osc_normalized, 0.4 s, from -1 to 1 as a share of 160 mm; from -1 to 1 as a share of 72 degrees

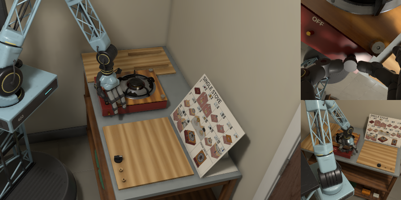R 392 326 88, 0 -1 -100, 94 -33 0, 24, tips 0 -26 157, 30 94 176, 0 22 160, -30 96 176. Base. Camera 999 -851 1247, -23 72 -65, 93 37 8

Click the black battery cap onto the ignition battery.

[0.014, 0.001, -0.080, 0.007, -0.005, -0.009, 0.88, 0.000, 0.000, 0.000, 0.000, 0.000, 0.000, 0.000, 0.000, 0.000, 0.000, 0.000, 0.000, 0.000, 0.000, 0.000]
